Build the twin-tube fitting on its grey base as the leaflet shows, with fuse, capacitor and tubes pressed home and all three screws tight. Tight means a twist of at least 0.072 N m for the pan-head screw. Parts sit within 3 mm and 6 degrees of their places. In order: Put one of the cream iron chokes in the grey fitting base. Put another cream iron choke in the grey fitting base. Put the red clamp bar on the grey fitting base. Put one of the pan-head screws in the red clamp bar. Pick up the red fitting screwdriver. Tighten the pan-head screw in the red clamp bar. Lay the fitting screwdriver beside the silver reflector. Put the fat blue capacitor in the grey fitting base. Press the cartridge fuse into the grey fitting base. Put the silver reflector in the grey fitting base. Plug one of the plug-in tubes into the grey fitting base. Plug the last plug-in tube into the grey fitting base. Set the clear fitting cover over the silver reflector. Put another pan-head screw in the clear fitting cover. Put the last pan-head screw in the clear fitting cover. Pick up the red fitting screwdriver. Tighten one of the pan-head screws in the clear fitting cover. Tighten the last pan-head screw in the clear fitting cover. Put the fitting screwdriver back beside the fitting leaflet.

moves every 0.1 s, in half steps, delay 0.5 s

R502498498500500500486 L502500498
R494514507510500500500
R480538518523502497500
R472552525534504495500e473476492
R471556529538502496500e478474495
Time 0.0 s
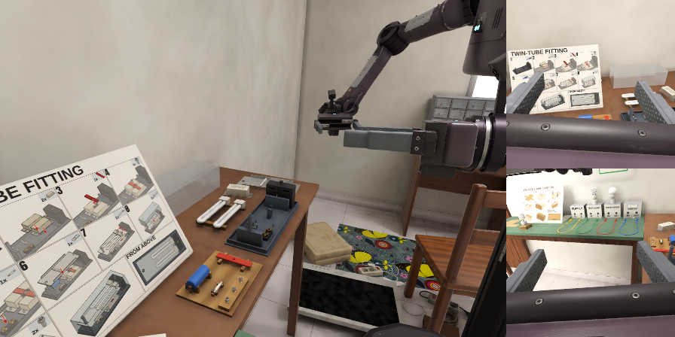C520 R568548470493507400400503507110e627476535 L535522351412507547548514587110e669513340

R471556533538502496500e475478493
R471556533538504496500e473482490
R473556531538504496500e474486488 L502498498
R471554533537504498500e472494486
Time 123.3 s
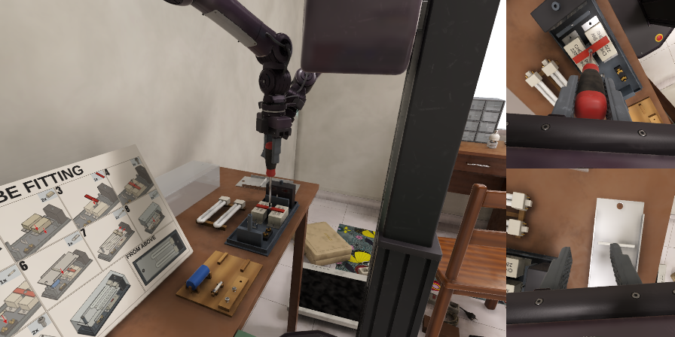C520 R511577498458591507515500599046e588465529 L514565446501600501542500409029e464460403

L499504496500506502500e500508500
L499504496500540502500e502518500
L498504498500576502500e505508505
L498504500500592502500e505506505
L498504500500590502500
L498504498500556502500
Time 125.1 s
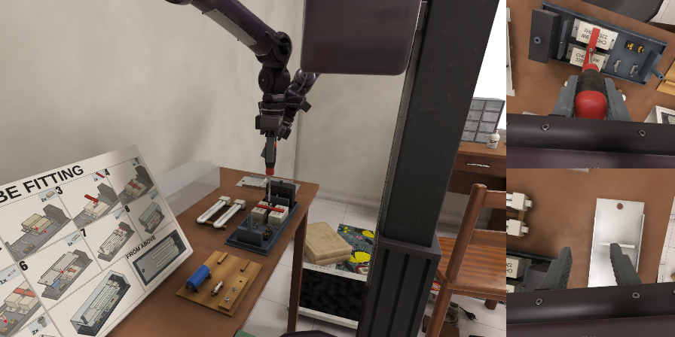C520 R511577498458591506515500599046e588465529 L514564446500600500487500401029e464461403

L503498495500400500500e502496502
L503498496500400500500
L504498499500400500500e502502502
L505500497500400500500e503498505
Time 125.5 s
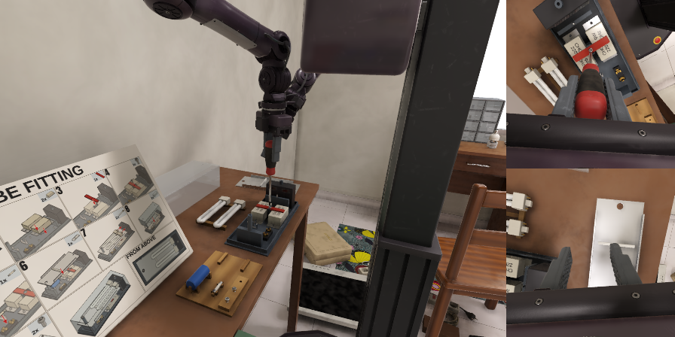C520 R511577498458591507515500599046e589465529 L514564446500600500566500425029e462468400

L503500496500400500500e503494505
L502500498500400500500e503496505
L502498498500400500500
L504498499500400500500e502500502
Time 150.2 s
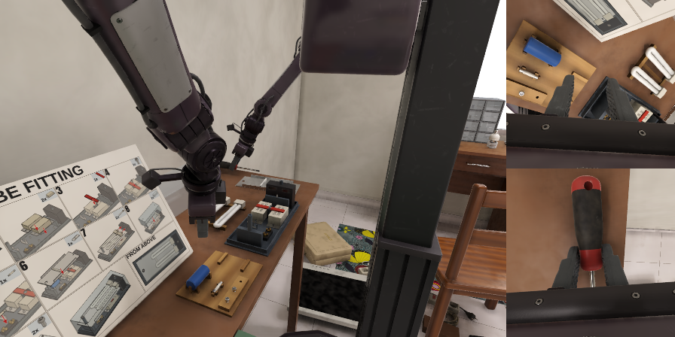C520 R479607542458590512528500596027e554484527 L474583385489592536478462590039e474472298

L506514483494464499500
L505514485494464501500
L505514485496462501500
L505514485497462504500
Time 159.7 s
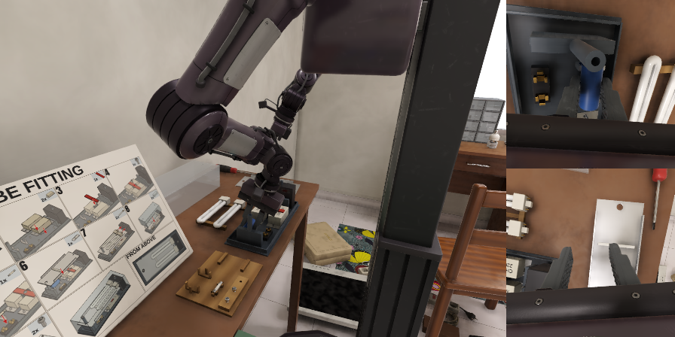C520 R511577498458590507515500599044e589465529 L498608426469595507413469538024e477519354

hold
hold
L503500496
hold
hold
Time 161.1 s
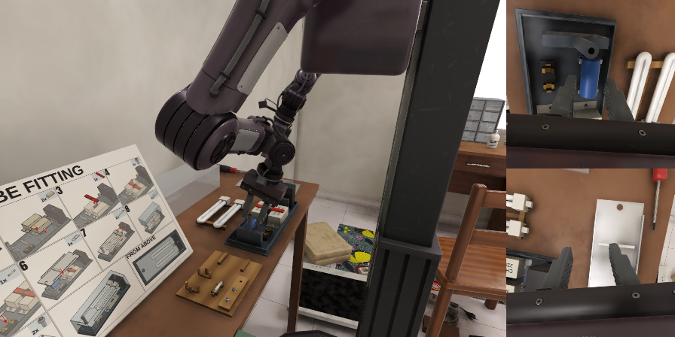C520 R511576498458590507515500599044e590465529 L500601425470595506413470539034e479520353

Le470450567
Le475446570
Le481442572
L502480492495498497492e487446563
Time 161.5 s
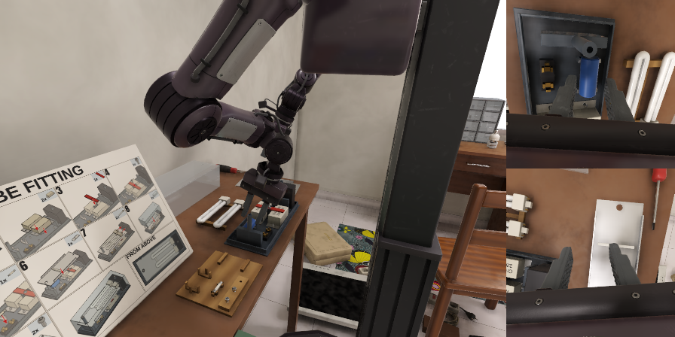C520 R510577498458590507515500599044e589465529 L500601425469595506413470539034e471513365

L502442482487498495500e487440554
L498416469482498496500e481426549
L492414451480498496500e477412540
L483430433478498495500e478408528
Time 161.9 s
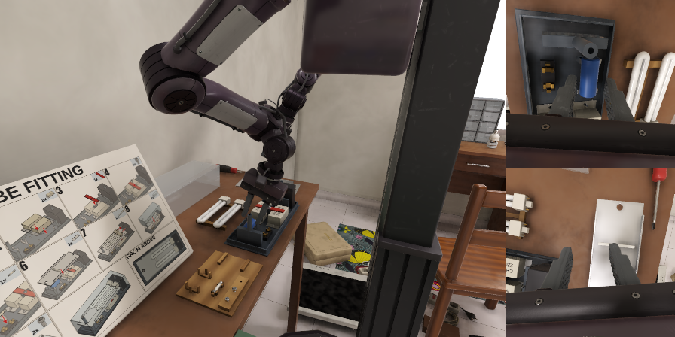C520 R511577498458590507515500599044e590465529 L500600425469595506413469539034e467505377

L477452415478498495500e477412512
L475474405478496495500e479422502
L472490398478496495500e482450486
L474502401478498495500
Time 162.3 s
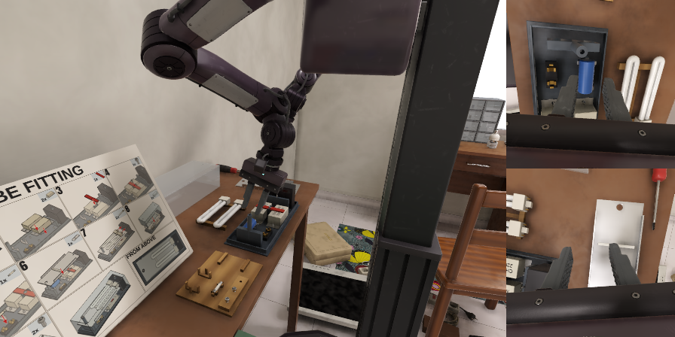C520 R511577498458590507515500599044e590465529 L499590421471596498412474540026e463490389

L475516403479498494500
L478534412479498494500
L482558431480498496500
L488572449482498496500
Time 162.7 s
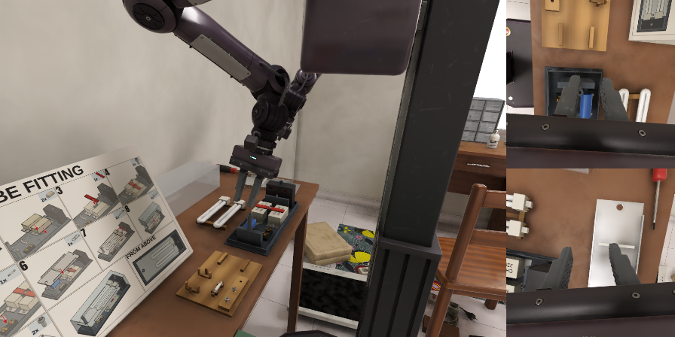C520 R511577498458590507515500599044e589465529 L493579402474595480410484541026e457469391

L490572461484498497500e512564482
L493554474490498498500e510552482
L497524485e506524491
hold
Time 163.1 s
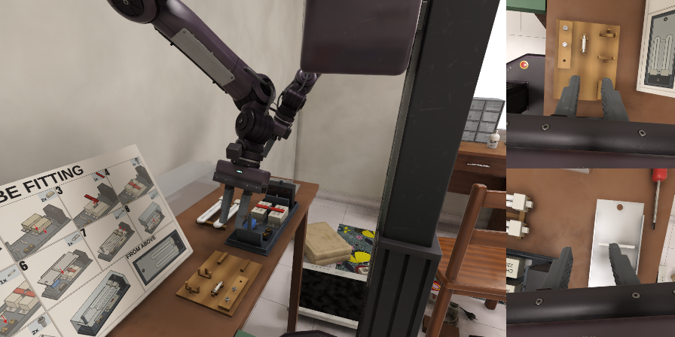C520 R511576498458590507515500599044e590465529 L487584381478591465409494541026e454474383

hold
L502500500500500500500
hold
hold
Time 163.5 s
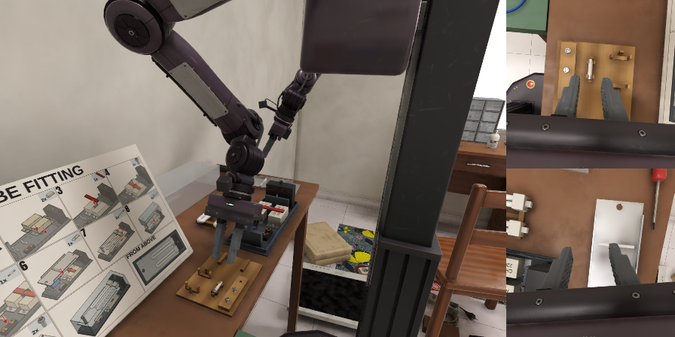C520 R511577498458590507515500599044e590465529 L485598374481587455408500540026e455484380

L498516489e501516484
L494532480e501532465
L492538478e504538460
L492536478e506534462
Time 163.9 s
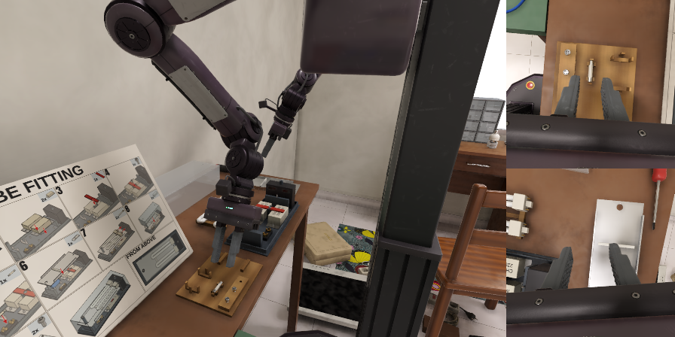C520 R511577498458590507515500599044e590465529 L485598374481587456408500540026e456484380

L493530482e506526471
L495522487e505518478
L498512491
hold
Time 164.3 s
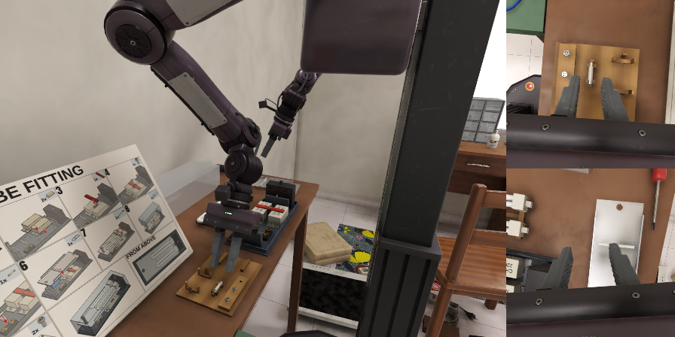C520 R511577498458590507515500599044e590465529 L484603372481587455408500540026e456489374

hold
L500498498502500502496
hold
hold
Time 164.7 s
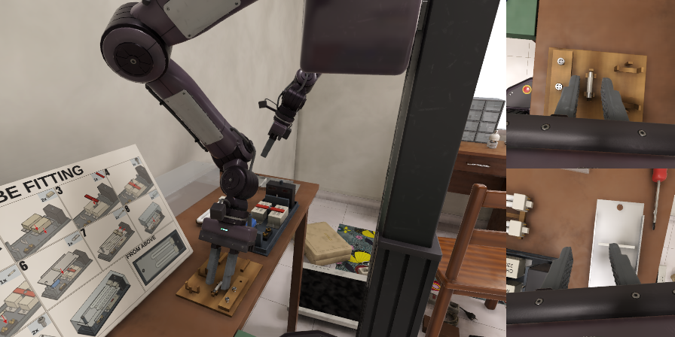C520 R511577498458590507515500599044e590465529 L483609369481587455408500540026e457494370

L501500496500500500496
hold
L502500498500500500496
L502500498
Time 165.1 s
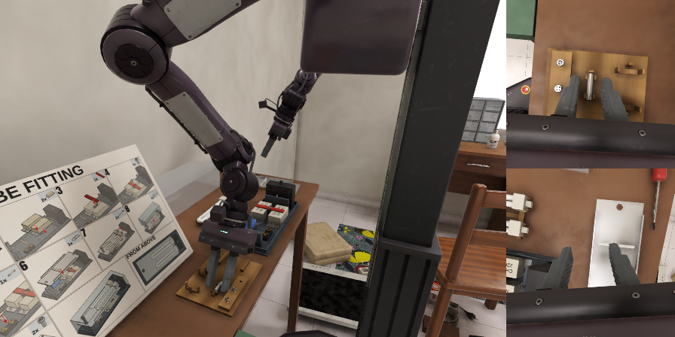C520 R511577498458590507515500599044e590465529 L483609369480587456408499540022e457494370

L500500498500500500497
hold
L500500498500500500497
hold
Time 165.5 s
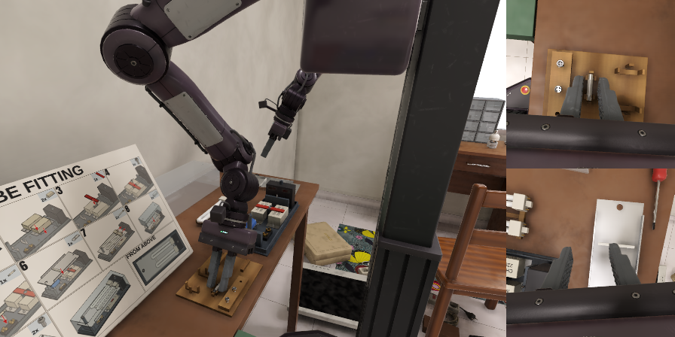C520 R511577498458590507515500599044e590465529 L483609369480587456408499540014e457494370

L502498498500500500497
hold
hold
L500500498500500500506
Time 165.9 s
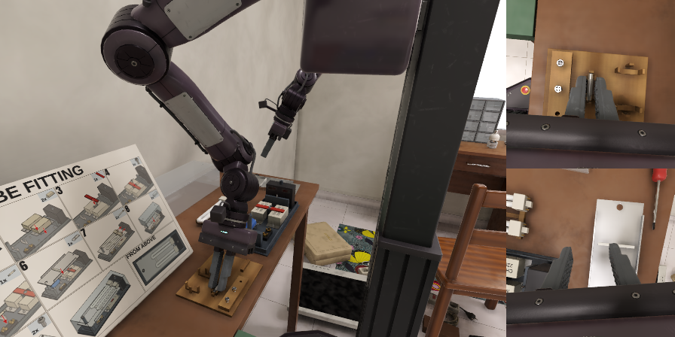C520 R511577498458590507515500599044e590465529 L483609369480587456408499540006e457494370

hold
hold
hold
hold
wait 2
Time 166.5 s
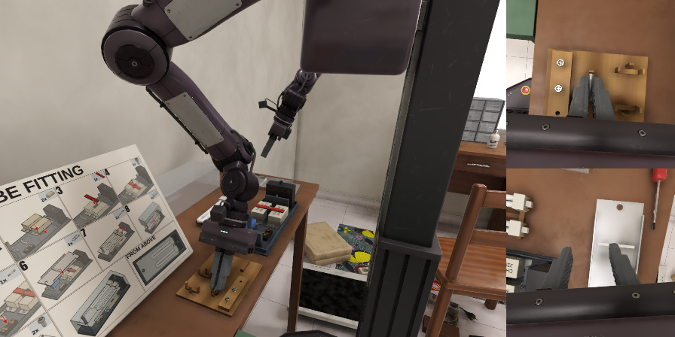C520 R511577498458590507515500599044e590465529 L483609369480587455408500540005e457494370

L507478506
L515458515
L528456534
L541464549
L544474554e519502557
L543482550e522492570
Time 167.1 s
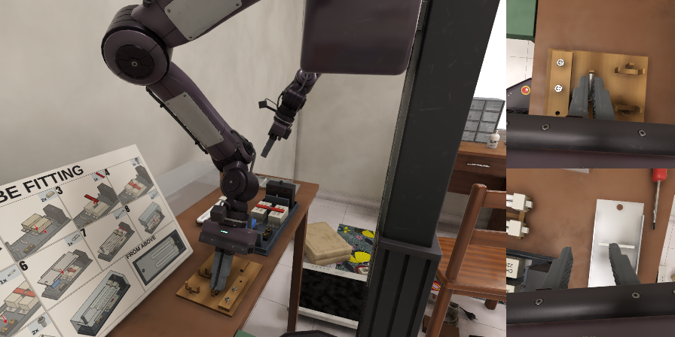C520 R511577498458590507515500599044e590465529 L483608369480587455408500540005e457493370

L535488540e523486568
L526492530e519484555
L515494515e512490531
hold
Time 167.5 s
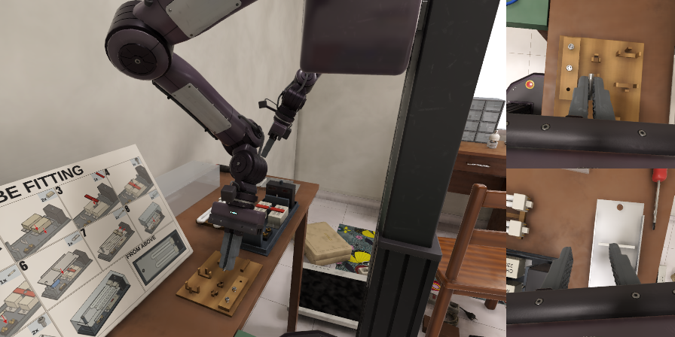C520 R511577498458590507515500599044e590465529 L488600376480587456408500540005e458492375

hold
hold
B499499500
B496492500
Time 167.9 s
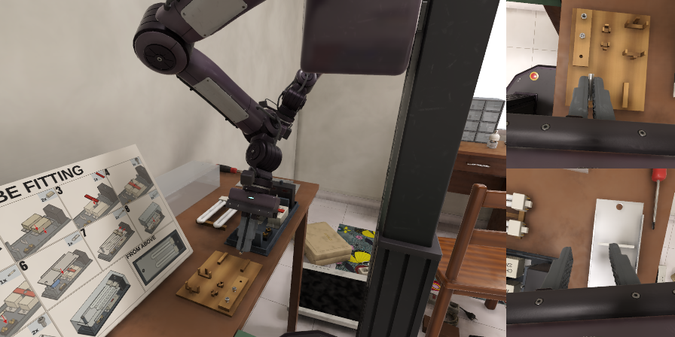C520 R511577499458590507515500599044e590465529 L496597386480587455408500540005e462490389

L502500500 B491480500
B487468500
B483461500
B483460500
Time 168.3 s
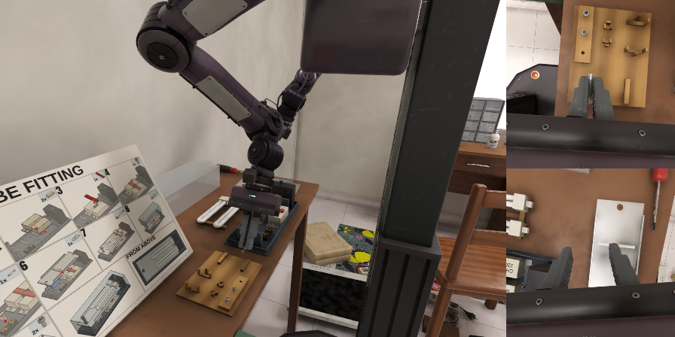C520 R511577498458590507515500599044e590465529 L497597387480587455408500540005e463490390

B485466500
B490477500
B496491500
hold
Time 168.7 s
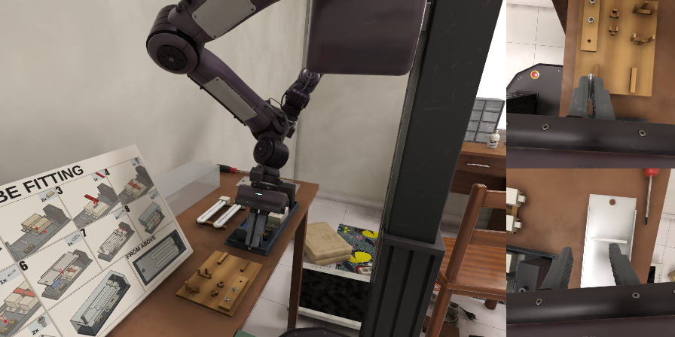C520 R516576503458591507515499599044e596465535 L502597392481588456408500540005e469490396

hold
hold
hold
hold
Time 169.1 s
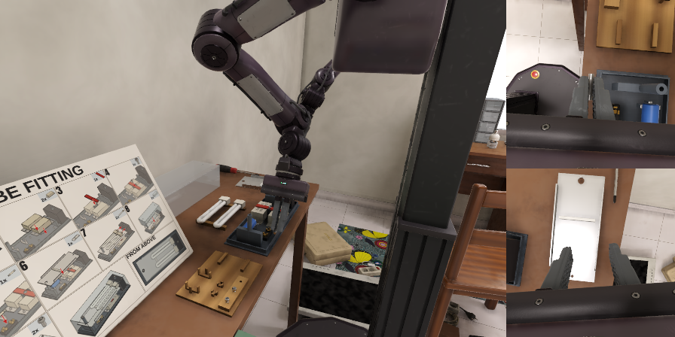C520 R531577517457590506515500599044e608465546 L517597405480587455408499540005e481489406

hold
hold
hold
hold
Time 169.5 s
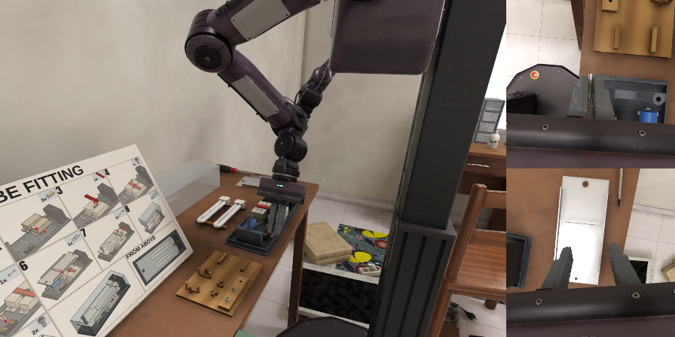C520 R528576514458590507515500599044e608465546 L514597403481587456408500540005e481490406

L495500523
L489502551
L485506562
L485514560
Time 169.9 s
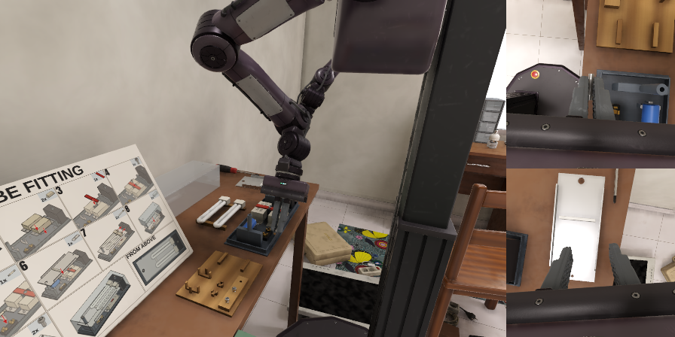C520 R529577516458590507515500599044e608465546 L515597404480587455408500540005e481490407

L489526541
L494532519
L497520505
hold
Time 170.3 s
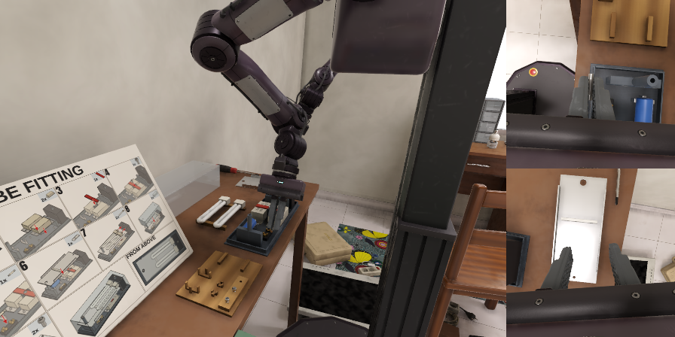C520 R529576515458590507515500599044e608465546 L514597409480587455408500540005e483489409

hold
L500500498502500500500
L500500498
hold
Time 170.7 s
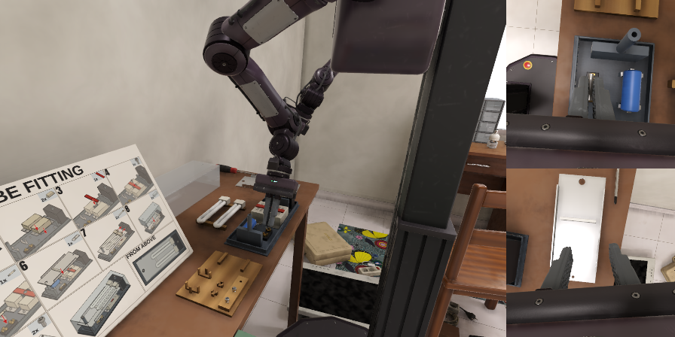C520 R529577515458590507515500599044e608465546 L511603419480587455408500540005e487492413

hold
L501504496
L498510498
L500514498498502500500
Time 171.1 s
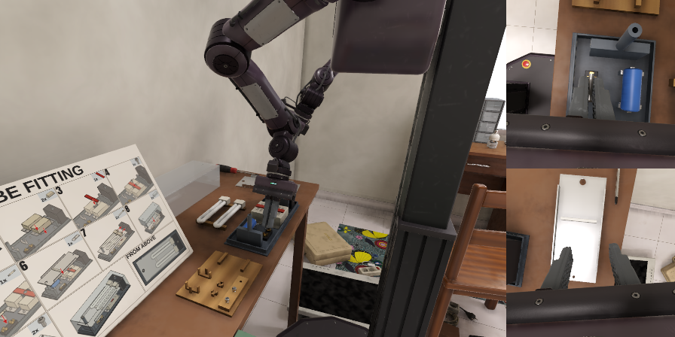C520 R529577515458590507515500599044e608465546 L511603419480587456408500540005e487492413

L500512498
L502510498
L500512498502500500500
hold
hold
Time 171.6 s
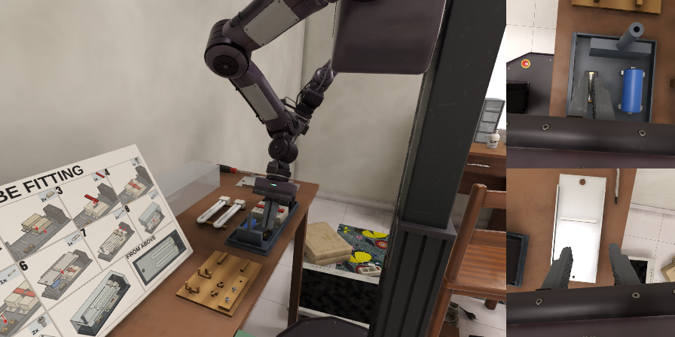C520 R529577515458590507515500599044e608465546 L511605419480587456408500540005e488494413

hold
L501506496
L501508496
hold
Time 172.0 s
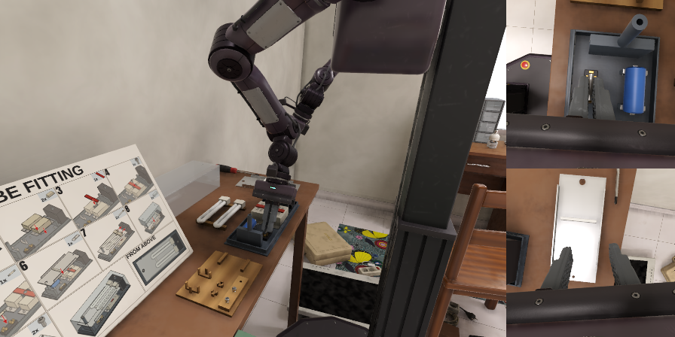C520 R529577515458590507515500599044e608465546 L511607419480587455409500541005e489495414

L500508498
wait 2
L500502498
L500498498
hold
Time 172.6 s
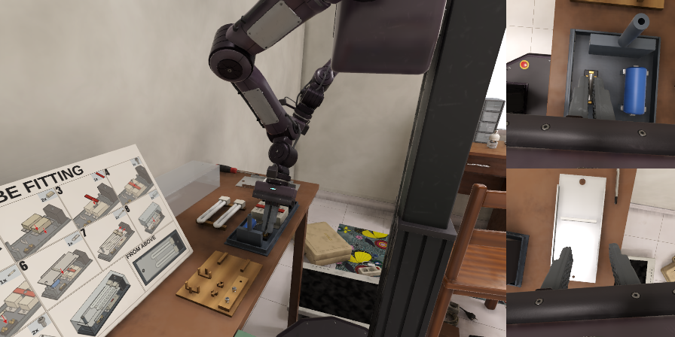C520 R529577515458590507515500599044e608465546 L511607419480587455409500541005e489495414

R502498498 L500496498
hold
hold
L500498498500500500514
L500498498500500500510
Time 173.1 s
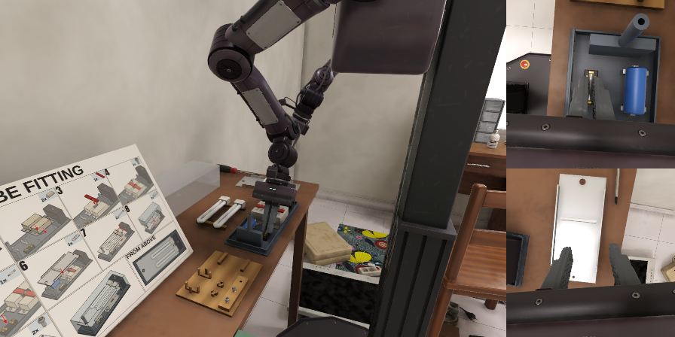C520 R529577515458590507515500599044e608465546 L511607419480587456409500541005e489495413

hold
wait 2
L502498498
hold
hold
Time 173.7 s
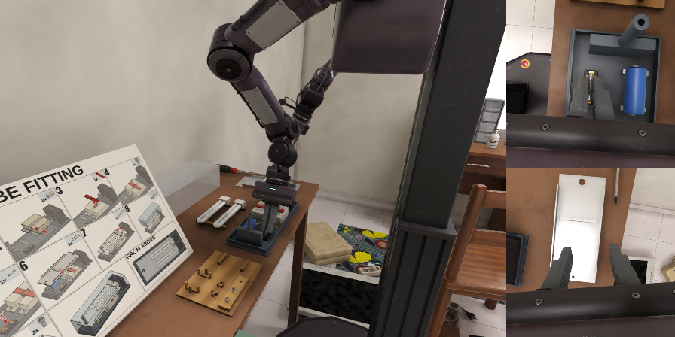C520 R529577515458590507515500599044e608465546 L511607419480587456409500541005e489495413

R495504493496514497484 L503476505500506498500
R488510489493530492500 L506454511503512495500e484464509
R484512490494534491500 L500448508506522493500
R485512493493534492500 L494454499506530491500
R488512489493536492500 L489458492506532489500
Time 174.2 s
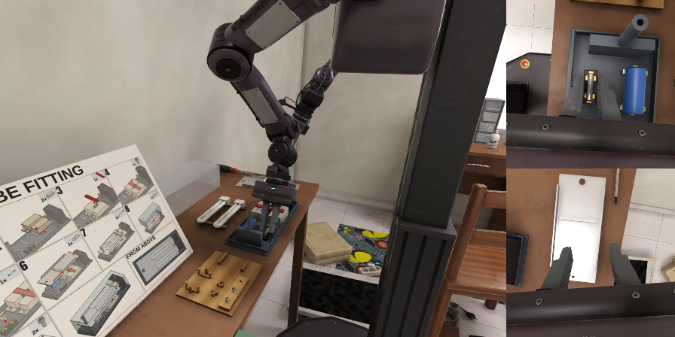C520 R529577515458590507515500599044e608465546 L511607419480587456409500541015e489494413

R488512489495536493500 L488460487506534489500
R486512489495536493500 L483464482506534491500
R486512489495536493500 L478468477506534491500
R488512491497536493500 L475474472506534493500
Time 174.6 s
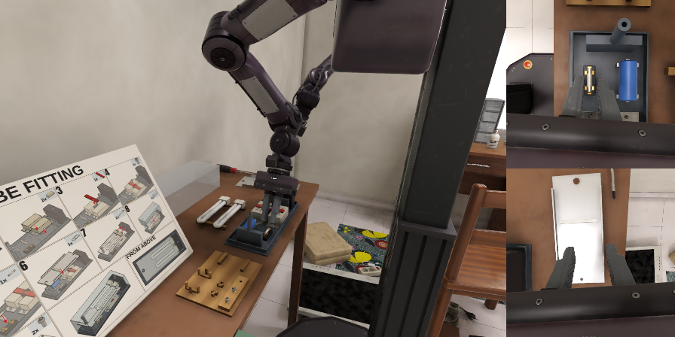C520 R526579514464593511535503593028e599469548 L511598421478589461415502552015e484486413

R488512491499536494500 L474478470505534495500
R488512489499536496500 L474482470505536495500e473468455
R488512489499536496500 L472486468505536495500e470478437
R488512491501536496500 L471488465505534497500e471484424
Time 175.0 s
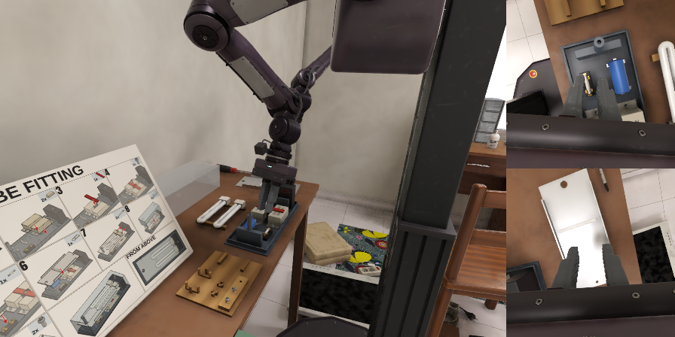C520 R524582512472595514557505582028e591473548 L508590419477592470429505570015e478478410

R486512489503536496500 L470488467505534497500e476484419
R486512489503536496500 L470490467504536499500e479484414
R486510491503536496500 L470492467504536499500e487484407
R488512491503536496500 L472492470504536501500e490480404
